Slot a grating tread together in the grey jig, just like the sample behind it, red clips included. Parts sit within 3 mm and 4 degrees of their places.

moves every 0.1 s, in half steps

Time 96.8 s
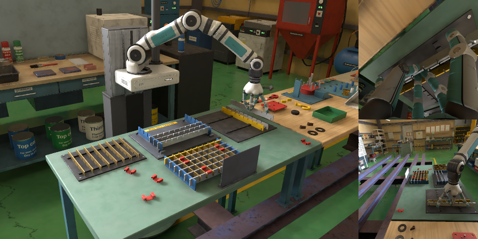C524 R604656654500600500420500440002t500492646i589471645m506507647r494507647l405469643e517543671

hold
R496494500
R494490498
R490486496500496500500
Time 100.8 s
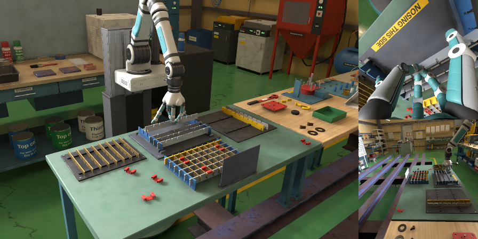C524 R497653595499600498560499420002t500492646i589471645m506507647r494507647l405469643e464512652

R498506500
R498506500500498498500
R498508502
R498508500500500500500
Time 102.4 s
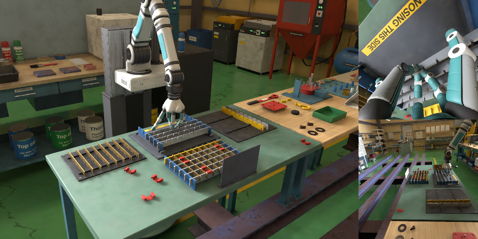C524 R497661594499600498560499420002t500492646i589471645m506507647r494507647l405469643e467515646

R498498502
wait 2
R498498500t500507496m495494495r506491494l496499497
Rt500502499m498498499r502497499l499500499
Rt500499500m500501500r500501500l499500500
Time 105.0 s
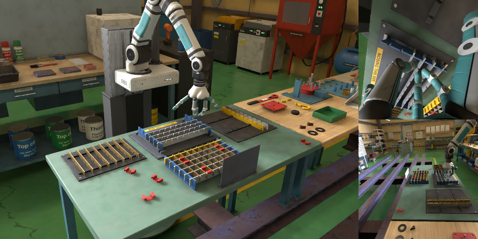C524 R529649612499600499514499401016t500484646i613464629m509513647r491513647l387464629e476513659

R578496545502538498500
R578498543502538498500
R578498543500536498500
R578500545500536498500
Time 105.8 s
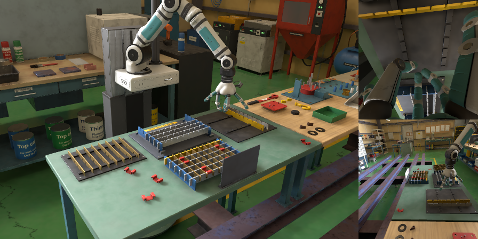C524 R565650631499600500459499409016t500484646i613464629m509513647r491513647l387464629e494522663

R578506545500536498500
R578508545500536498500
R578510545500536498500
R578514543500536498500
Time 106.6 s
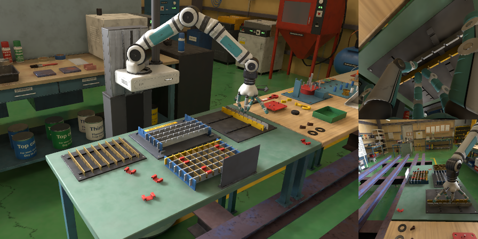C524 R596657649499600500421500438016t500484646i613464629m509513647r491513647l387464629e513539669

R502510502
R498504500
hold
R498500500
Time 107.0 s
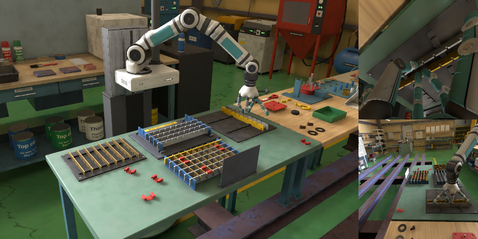C524 R598660649500600500420500440016t500484646i613464629m509513647r491513647l387464629e514540669

hold
hold
hold
R496508500
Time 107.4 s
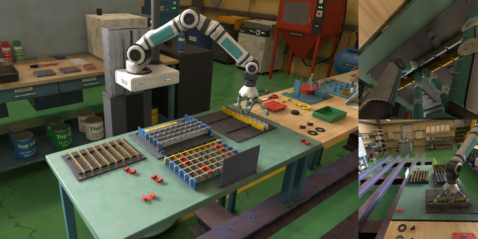C524 R598660649500600500420500440016t500484646i613464629m509513647r491513647l387464629e514540669

R496518500t500501501m499498500r501499500
R496524500t500504501m497495500r503496500
R496520500t500505500
R496512502t500506500m496495500r503496500
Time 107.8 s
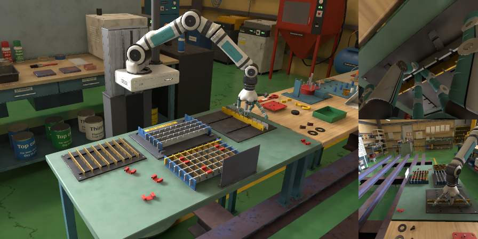C524 R597665649500600500420500440008t500488647i613464629m507509647r493510647l387464629e516543668

Rt500506500m496495500r504495500
Rt500505500m495494502r504495501
Rt500502499m497496500r504495501
R498498500t500505496i499500501m495494494r504495495l502500502
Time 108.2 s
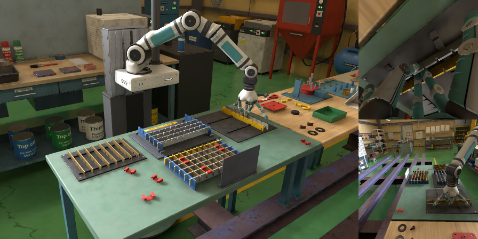C524 R597665649500600500420500440004t500491648i613464629m507508651r493508650l387464629e516543668

Rt500510493i497501503m493491490r506492491l504501504
Rt500513492i494502505m492490490r507491490l506502505
Rt500511493i494502505r507492493l506502505
Ri494502505m493491493l506502505
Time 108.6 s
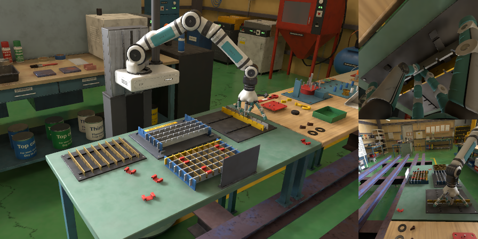C524 R597666649500600500420500440002t500492646i607465634m506507648r494507647l393465634e516543668

Ri494502505l506502505
R498484500i494502504l506502504
R498474500i494502504l506502504
R498464500t500510494i494502504l506502504
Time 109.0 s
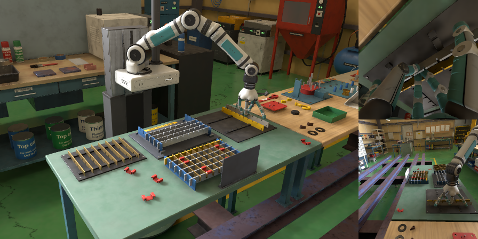C524 R598663649500600500420500440002t500492646i601467638m506507648r494507647l400468639e515542668

R496458500i493502504m492490493l507502504
R496462500i493502504l507502504
R496474500i493502504r507491493
Ri495502503l504501502
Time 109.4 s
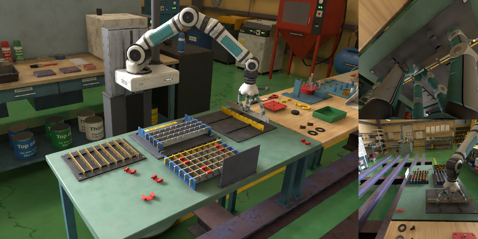C524 R597656649500600500420500440002t500492646i593470643m506507648r494507647l407470643e513538669

R498494500
hold
Ri499500500l502501501
hold
R494492500
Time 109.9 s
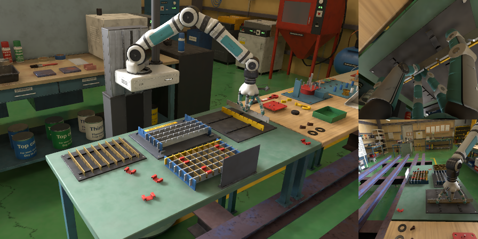C524 R597656649500600500420500440002t500492646i589471645m506507648r494507647l410471645e513538669

R490486498500498500500
R478480491500492500500
R463476485500486500500
R447470478500478500500
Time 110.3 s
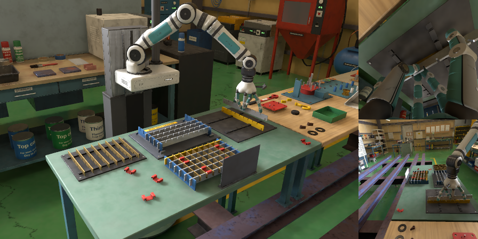C524 R592652647500600500425500434002t500492646i589471645m506507648r494507647l411471645e510534669

R433468471500472500500
R421472465500468500500
R415478463498466502500
R414482461498464502500
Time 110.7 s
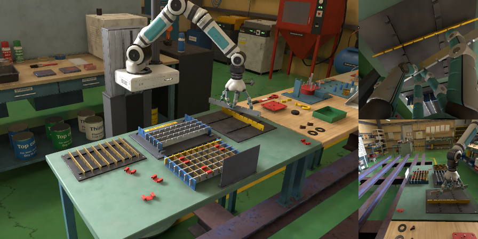C524 R577648640500600499441500419002t500492646i589471645m506507648r494507647l411471645e499524667

R414486461500464502500
R412488461500464500500
R413490463498464500500
R413490463498464502500
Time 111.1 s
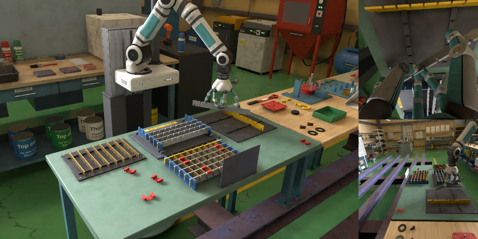C524 R558646632500600499466499406002t500492646i589471645m506507648r494507647l411471645e487517665

R413492463500464502500
R412494461500464502500t500509495r508491493
R412494461498464500500
R413496463498464500500
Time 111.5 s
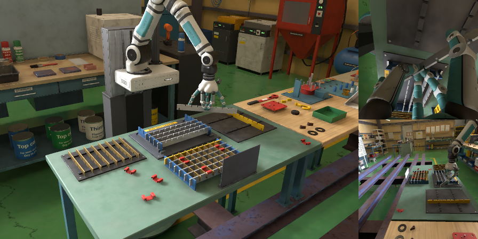C524 R537645622501600498496498400002t500492646i589471645m506507648r494507647l411471645e477512664

R413496463498464500500
R412498461498464502500
R414500461498462502500
R412502461500462502500
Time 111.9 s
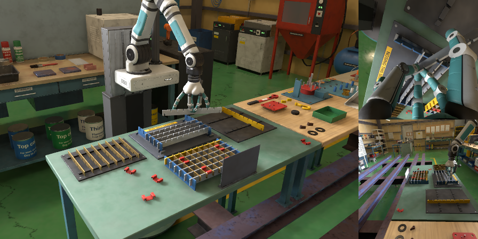C524 R519646614501600498524498403002t500492646i589471645m506507648r494507647l411471645e468509663

R413504463500464500500
R415506463498466500500
R417508463498466500500
R425512469498468500500
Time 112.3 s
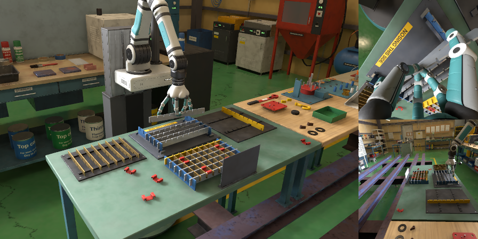C524 R500648605502600498549497413002t500492646i589471645m506507648r494507647l411471645e461508662

R437514474498474502500
R455514480498482502500
R469512487500488500500
R484508495500494500500
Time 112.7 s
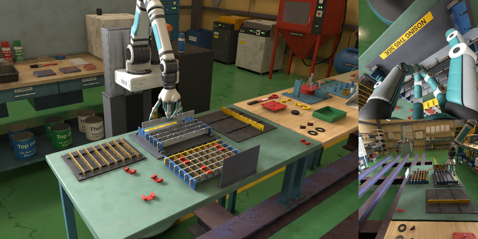C524 R492652601502600498560497420002t500492647i589471645m506507648r494507647l411471645e459509658

R492504498
hold
R498498500
R498498500
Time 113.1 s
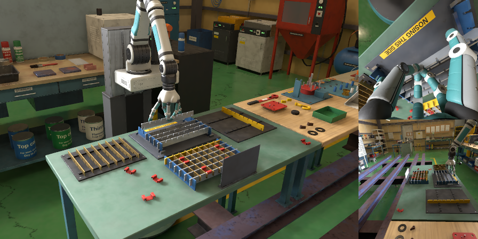C524 R491652601502600497560497420002t500492647i589471645m506507648r494507647l411471645e460509657

hold
R498498502
hold
hold
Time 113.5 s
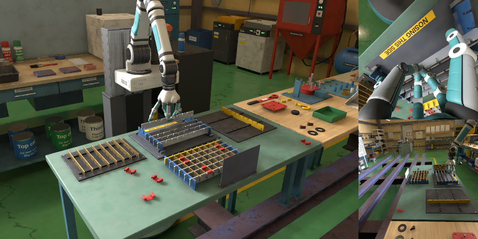C524 R491652601502600497560497420002t500492647i589471645m506507648r494507647l411471645e460509657

hold
R498498500
R498500500502502500500
R498502500504502500500
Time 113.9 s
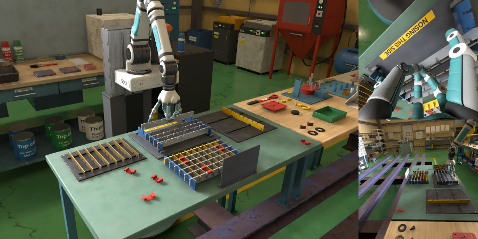C524 R491653601502600499559498419002t500492647i589471645m506507648r494507647l411471645e460509657

R498506500r509491493
R498508500
R498508500
R498506500
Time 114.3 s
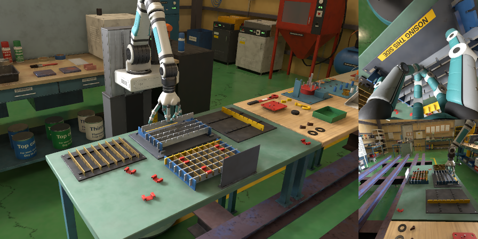C524 R492655601502600499559498419002t500492647i589471645m506507648r494507647l411471645e461510654

R498506502
R498508502
R498508502
R498506500
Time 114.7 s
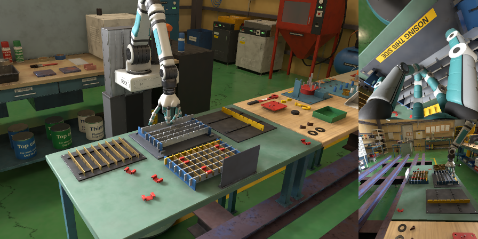C524 R492657601502600499559498419002t500492647i589471645m506507648r494507647l411471645e462511653

R496506500
R496508500
R498508502
R498508502
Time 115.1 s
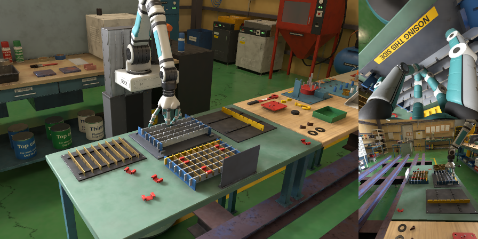C524 R492660601502600499559498419002t500492647i589471645m506507648r494507647l411471645e463512651

R498508502
R498506500t500509495r506492494
hold
hold
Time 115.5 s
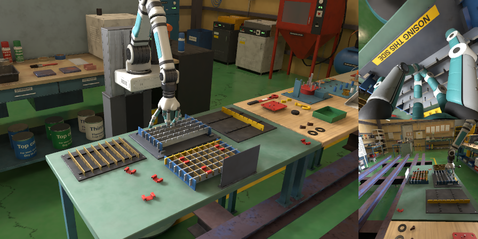C524 R492661601502600499559498419002t500491647i589471645m506507648r494507647l411471645e464513650

Rr507492494
R498498502
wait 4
R498498502
hold
hold
R498500502t500504498m496495497r504496497
Rt500499500m500499500r500499500
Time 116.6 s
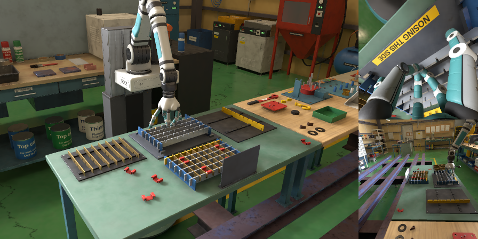C524 R492661601502600499559498419003t500491647i589471645m506507648r494507647l411471645e464513650

R498498502m500501500r500501500
Rt500499500m500501500r500501500
Rm500501499r500501499
Rt500499499m500501499r499501499
Rt500495499i502500499m503503499r498503499l498500499
Rt500494500i511496494m503504499r498504500l488496493
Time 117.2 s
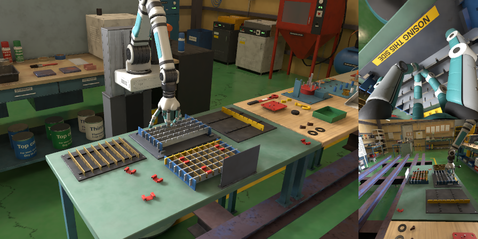C524 R492661601502600499559498419008t500488646i590471645m508509648r492510647l410471645e464513650

Rt500496500i516495491m502504499l487496492
Ri513496492l487496492
R498490500i512496491m500501500l488496491
R498474500i509497493l490497492
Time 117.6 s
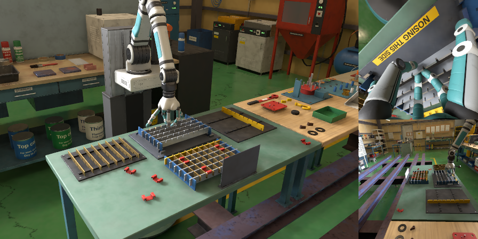C524 R492661601502600499559498419015t500484646i604466636m510513646r491513647l397467637e463513650

R504464504500498498500i507498494l493497494
R514460509500492498500l496498496
R533466517500484500500l498499498
R557474526500472502500
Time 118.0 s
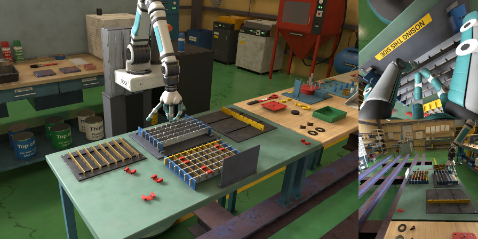C524 R496653603503600499564498423016t500484646i612464630m510513647r491513647l388463630e462510657

R573480533500466502500
R579486535500464500500
R577490535500464498500
R577492535502464500500
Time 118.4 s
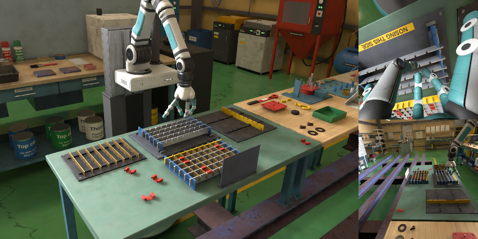C524 R513650610502600499582498443016t500484646i612464629m510513647r491513647l388463629e467510660

R577492535502464500500
R577496535500462498500
R575496535500462498500
R575496535500464500500
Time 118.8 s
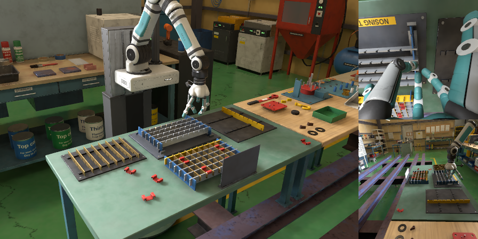C524 R530649618501600500595499469016t500484646i612464629m510513647r491513647l388463629e475512661

R577498535500464500500
R577500535502464498500
R577500533502464498500
R575500533500464500500
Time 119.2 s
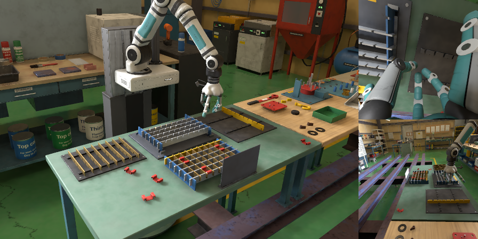C524 R548649626501600500600499496016t500484646i612464629m510513647r491513647l388463629e484516662

R575502535500464500500
R575504537500464498500
R577504535500464498500
R577506535500464500500
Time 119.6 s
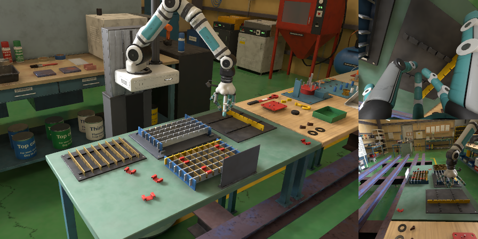C524 R566650634500600500597500524016t500484646i612464629m510513647r491513647l388463629e494521664

R577510535500464500500
R577512535500464498500
R573516533500464498500
R569524531500466498500
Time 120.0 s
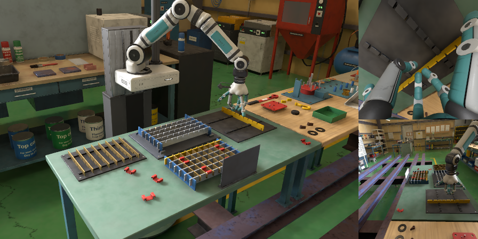C524 R583654641500600500587500549016t500484646i612464629m510513647r491513647l388463629e505530666

R553528524500474498500
R527524513500486498500
R508514504
R500506502
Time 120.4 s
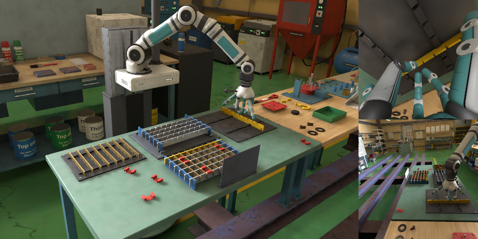C524 R591659644500600500580500560016t500484646i612464629m510513647r491513647l388463629e511537667

R498502502
hold
R496500500
hold
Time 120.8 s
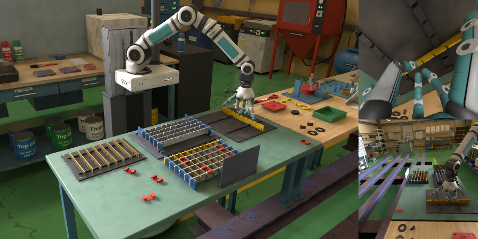C524 R591660645500600500580500560016t500484646i612464629m510513647r491513647l388463629e511537667

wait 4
R496496500
hold
hold
hold
R498508500
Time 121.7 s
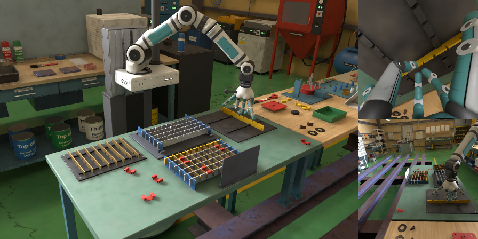C524 R591660644500600500580500560016t500484646i612464629m510513647r491513647l388463629e511537667

R498518500t500501501m499499500r501498500
R498522500t500504501m497496500r503495500
R498520500t500505500
R496512500t500506500m496496500r504495500
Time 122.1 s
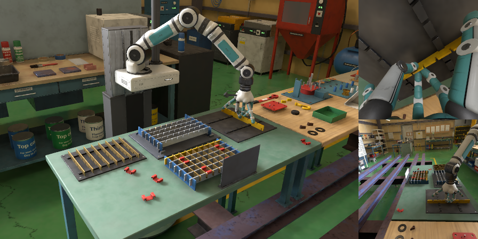C524 R591665644500600500580500560009t500488647i612464629m508510647r493510647l388463629e513539666

Rt500506499m496495499r504495500
Rt500506499m496495500r505494501
R498498500t500500499m495494501r503497499
Rt500505497m496496497r505495495l500500501
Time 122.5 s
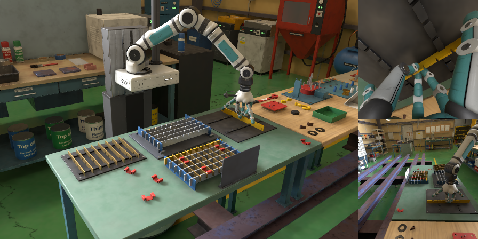C524 R591665644500600500580500560004t500490647i612464629m507507650r494507650l388463629e513539666

Rt500509494i495501504m494493493r507492492l504501504
Rt500513493i494502505m492491490r509490491l506502505
Ri494502505l508503507
Ri494502505m493492493l507502506
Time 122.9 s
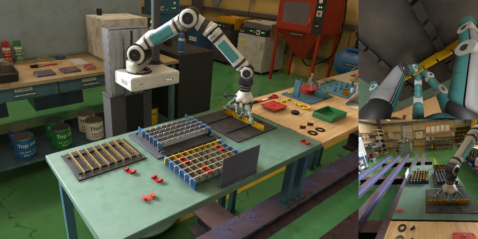C524 R591666644500600500580500560002t500492647i607465634m506507647r494507648l395466636e513539666

R498494500i494502505l504501503
R498484500i494502504l503501502
R498474500i494502504m492491493
R496464500i494502504l502501501
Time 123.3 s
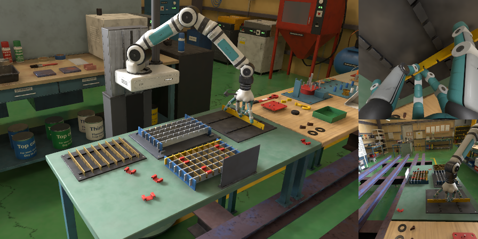C524 R591662644500600500580500560002t500492647i599468639m507507647r495507648l400467640e512538666

R496456500i493502504l503501502
R498464500i493502504l504501502
R498476502i494502503l504501502
R498488502i495502503
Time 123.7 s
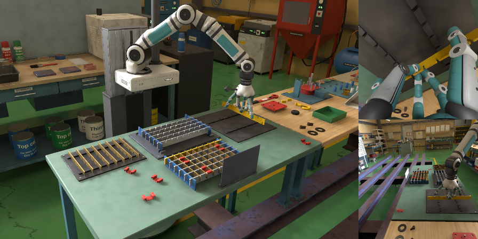C524 R591657644500600500580500560002t500492647i593470643m507507647r495507648l404469642e510535667

R498492500t500510494l504501502
hold
Ri499500500l504502502
R496496500
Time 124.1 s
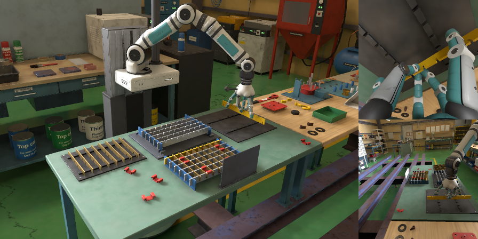C524 R591656644500600500580500560002t500492647i589471645m507507647r495507648l409470644e510535667

R494492500
R490488498500504500500l502501501
R478480493500508500500
R463474487500514500500
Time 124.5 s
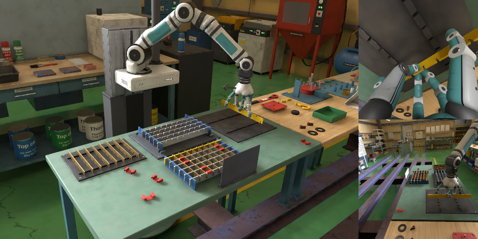C524 R589654644500600500582500558002t500492647i589471645m507507647r495507648l410471645e508533667

R447470482500522500500
R433470479500528500500
R423474475500532500500
R417478473500534500500
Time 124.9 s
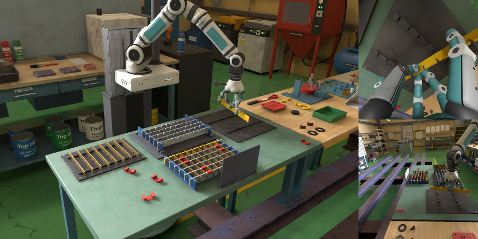C524 R573649638501600500593500537002t500492647i589471645m507507647r495507648l411471645e498524666

R415482471500536500500
R415484471500536500500
R415488471500536500500
R415490471500536500500
